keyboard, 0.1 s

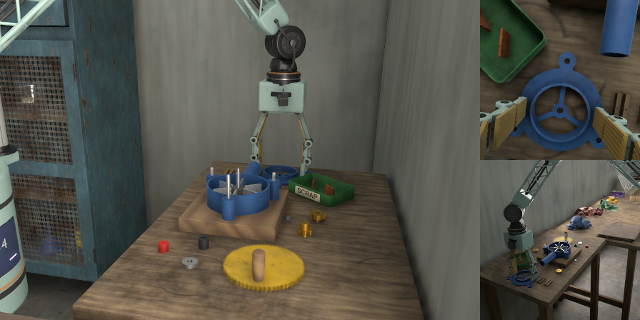R 116 378 1146, 0 100 0, -97 0 23, 112. Base. Camera 407, 0 30 95, 100 -1 0

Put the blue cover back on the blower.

> r1 x40
